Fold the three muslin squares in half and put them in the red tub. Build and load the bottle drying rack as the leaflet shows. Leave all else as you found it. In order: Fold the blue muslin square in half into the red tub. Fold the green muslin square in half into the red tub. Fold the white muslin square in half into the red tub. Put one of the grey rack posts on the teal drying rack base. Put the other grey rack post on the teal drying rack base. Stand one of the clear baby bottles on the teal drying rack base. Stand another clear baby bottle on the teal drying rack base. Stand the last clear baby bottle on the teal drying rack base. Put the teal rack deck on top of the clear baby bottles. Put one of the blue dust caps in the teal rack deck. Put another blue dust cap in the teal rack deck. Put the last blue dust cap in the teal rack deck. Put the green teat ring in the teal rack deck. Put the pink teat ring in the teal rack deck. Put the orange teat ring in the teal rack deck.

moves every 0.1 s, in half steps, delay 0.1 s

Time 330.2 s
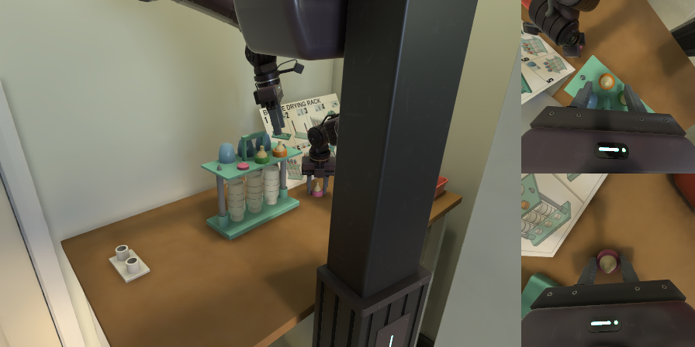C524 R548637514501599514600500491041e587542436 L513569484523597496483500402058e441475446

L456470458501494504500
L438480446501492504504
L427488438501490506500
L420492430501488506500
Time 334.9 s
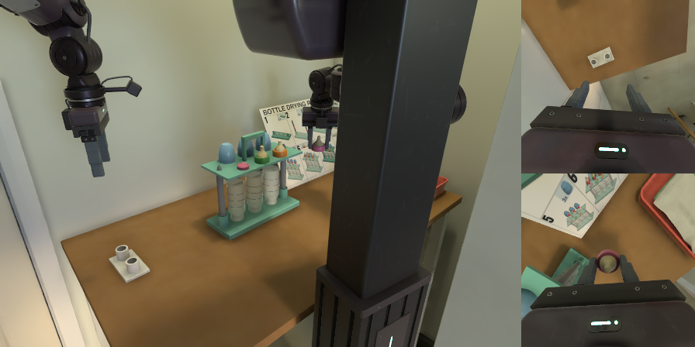C524 R546590509501599514600500491041e587540422 L419568413500600500526500403069e410469346

R488432479500498500500
R481442472500496500500
R473454464500494500500
R464466456500492500500e507498497
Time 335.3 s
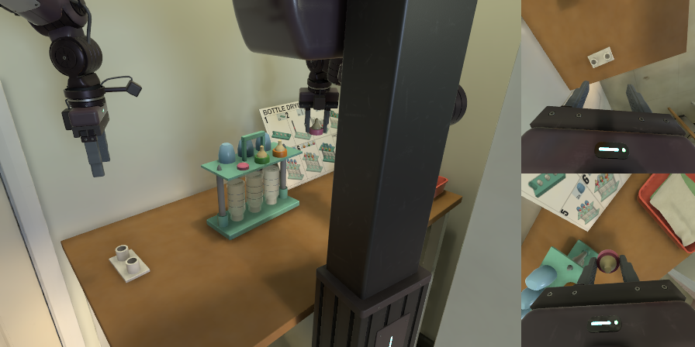C524 R541577503501599515600500494041e588540420 L419568413500600500526500403069e410469346

R456476446498490500500e511498498
R451484441498488500500
R447486440500488502500
R447488440500490502500
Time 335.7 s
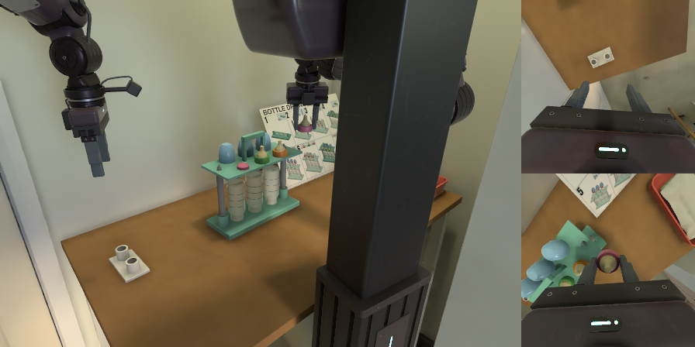C524 R530572491500599515600499503041e592539421 L419568413500600500526500403069e410469346

R445490442500490502500
R442494445500492502500
R440498447
R437500450498498500500
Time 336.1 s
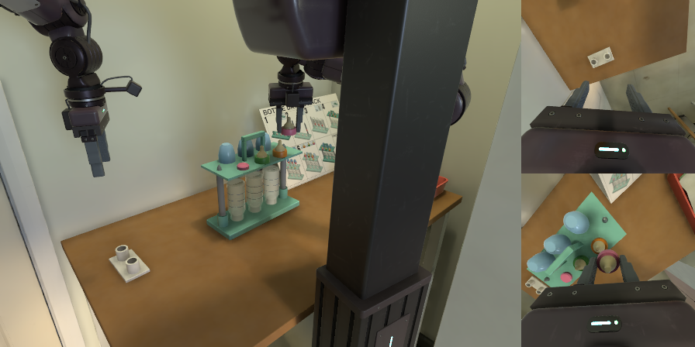C524 R516571478499599515600500508041e593540429 L419568413500600500526500403069e410469346

R437502450
R437502450
R438502453500500502500
R441504457
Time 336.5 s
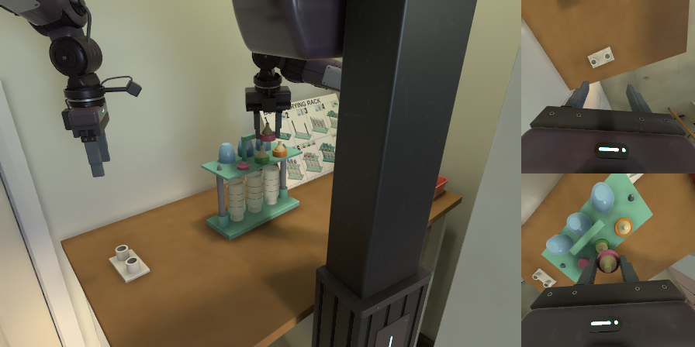C524 R501572468500599515600499508041e586542437 L419568413500600500526500403069e410469346

R448510465
R456516475
R468520487
R478524496
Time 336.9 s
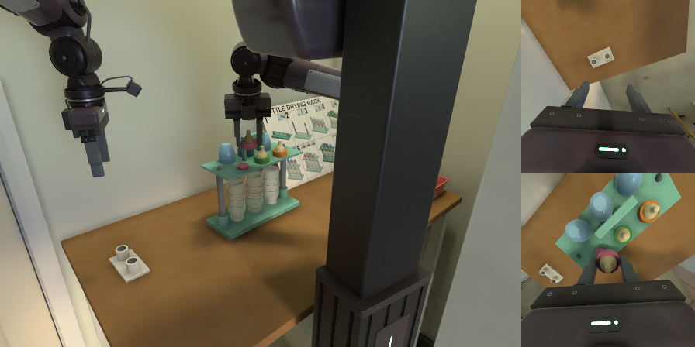C524 R491575462499599514600499508041e578542441 L419568413500600500526500403069e410469346

R488526500
R493526503
R497522504
R500518502
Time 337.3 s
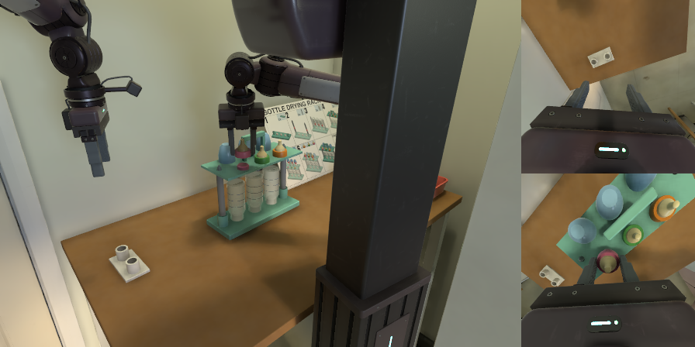C524 R488581463499599514600500508041e577542442 L419568413500600500526500403069e410469346

R502514500
R504512499
R504508499
hold
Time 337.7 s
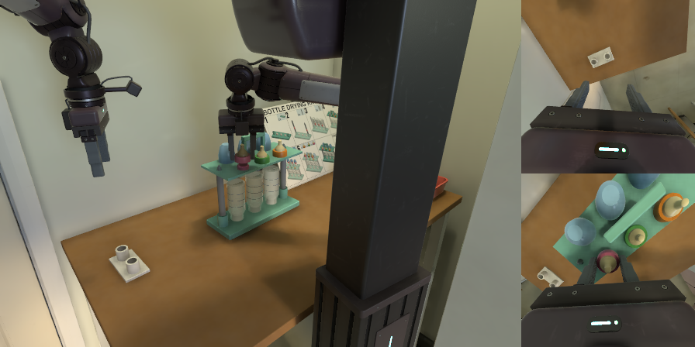C524 R488584463499599514600500508041e578542443 L419568413500600500526500403069e410469346

R502500498
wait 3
R502500498
R502502498
R502504498
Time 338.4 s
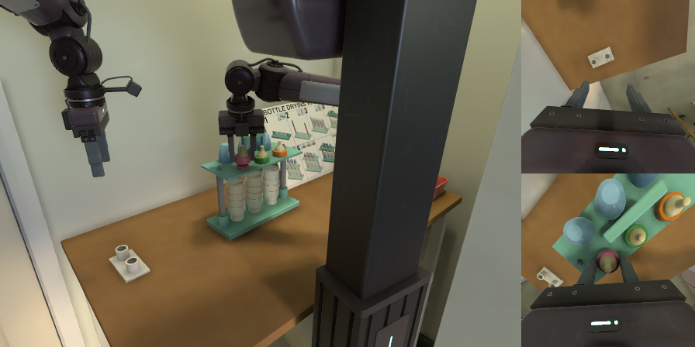C524 R488584462499599514600500508041e578542443 L419568413500600500526500403069e410469346

R502506498
R502506498
R502506498
R504508499
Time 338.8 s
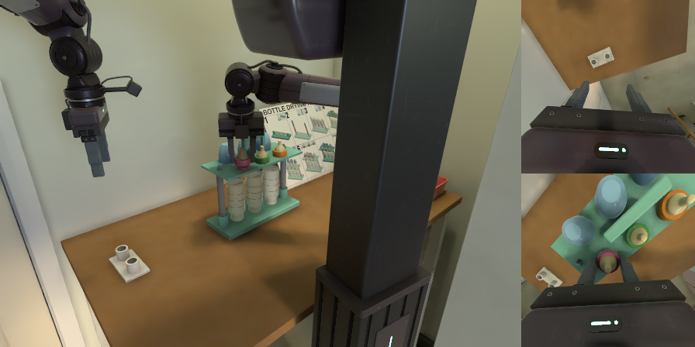C524 R488586462499599514600500508041e578542443 L419568413500600500526500403069e410469346

R504508499
R502506500
R502506500
R502506498
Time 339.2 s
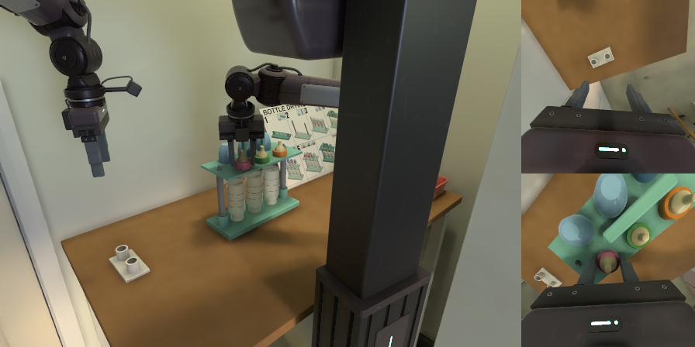C524 R488588462499599514600500508041e578542444 L419568413500600500526500403069e410469346

hold
hold
R504500501
hold
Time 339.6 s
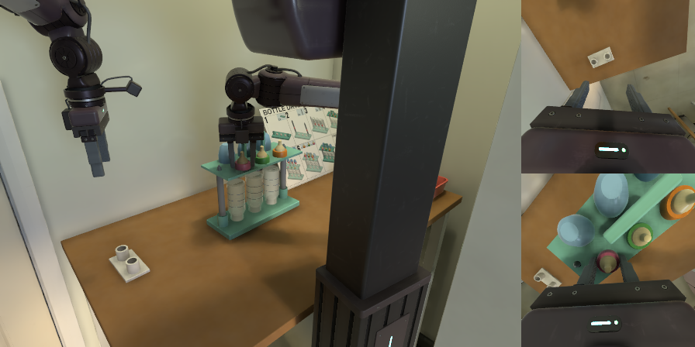C524 R488589462499599514600500508041e578542444 L419568413500600500526500403069e410469346

hold
R502498498500500500514
hold
hold
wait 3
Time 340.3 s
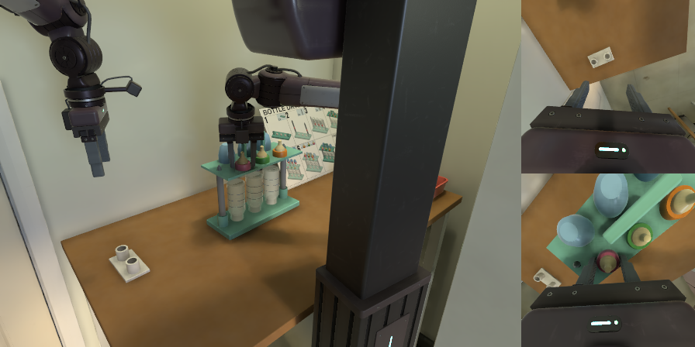C524 R488589462499599514600500508055e578542444 L419568413500600500526500403069e410469346

hold
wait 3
R502496498
R502490498
R504480499
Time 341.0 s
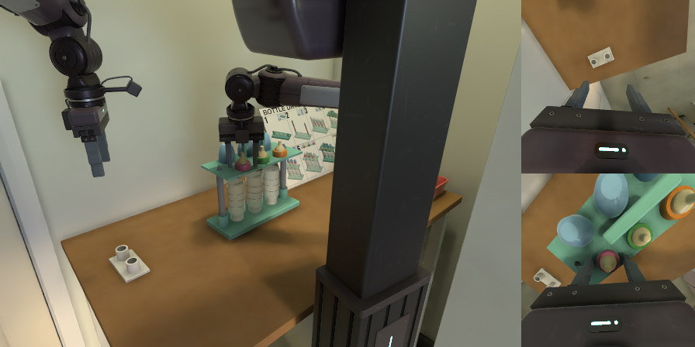C524 R488588462499599514600500508055e578542444 L419568413500600500526500403069e410469346

R504472499
R503464496
R503458496500500500503e486502487
R503454496502498502500e487502485
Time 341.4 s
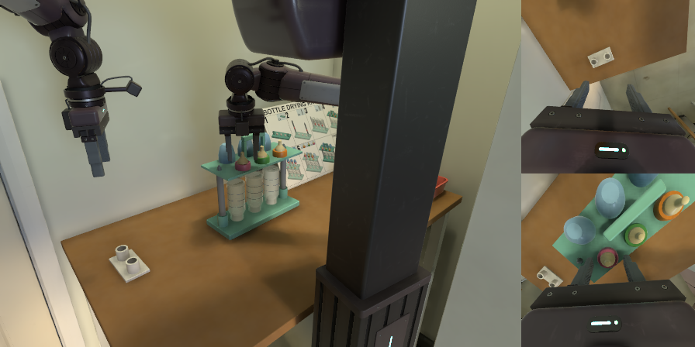C524 R488581462499599514600500508055e577542442 L419568413500600500526500403069e410469346

R499450494501498504504e489502492
R496450489503496507500e493500496
R493448486504492511503e496500497
R491446484505488515500
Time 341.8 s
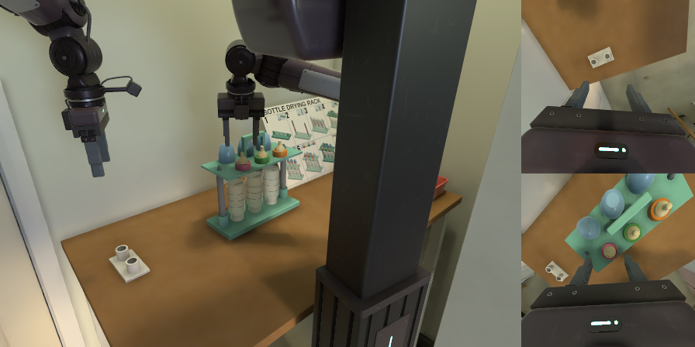C524 R487570460494599516599504511062e576542440 L419568413500600500526500403069e410469346

R488446481506486520503
R484446478506484522500
R482446478508484522500
R482446478508484522500
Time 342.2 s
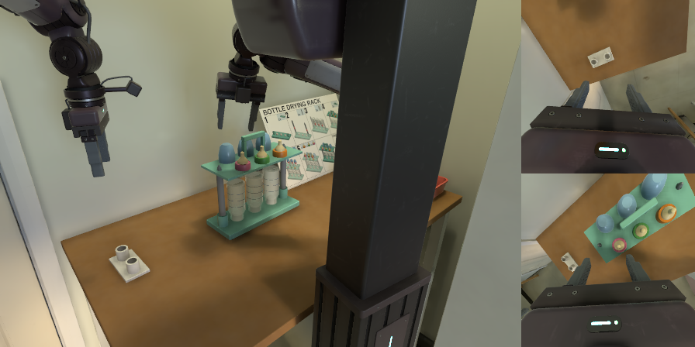C524 R483558456477596519596518523065e578542442 L419568413500600500526500403069e410469346

R484448478506484522504
R488456481505486517500
R491466484505490513500
R496480491
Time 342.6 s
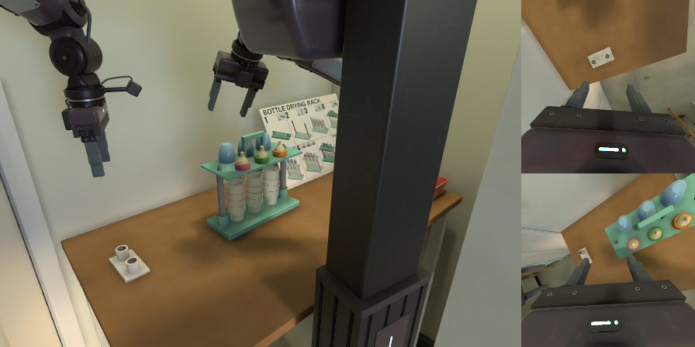C524 R479548452462590520589530535069e579542444 L419568413500600500526500403069e410469346

Re501498516
R502500498500500502500e505496524
R502496498500498502500e504498519
R501490496501496504500
